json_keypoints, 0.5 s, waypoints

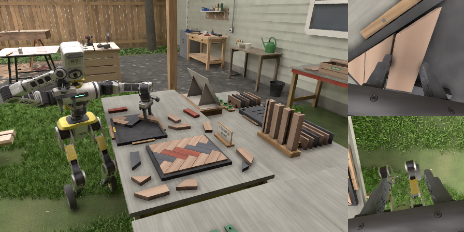R 382 -130 237, 0 0 -100, 0 -100 0, 60. L 388 368 64, -6 9 -99, 50 -86 -11, 48. Base. Camera 1749 -355 749, -75 52 -41, 57 82 -1
{"right": {"points": [382.2, -130.5, 356.8, 381.7, -90.5, 236.9, 381.7, -170.2, 236.8]}, "left": {"points": [394.9, 357.0, 183.6, 404.8, 338.8, 60.6, 370.9, 397.8, 68.1]}, "base": [0.0, 0.0, 0.000]}

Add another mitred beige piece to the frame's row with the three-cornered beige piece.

{"right": {"points": [383.1, -130.6, 356.9, 382.3, -89.9, 237.1, 381.5, -169.6, 236.6]}, "left": {"points": [389.3, 361.4, 159.2, 397.7, 345.8, 36.5, 366.7, 399.8, 43.5]}, "base": [0.4, -0.1, 0.000]}
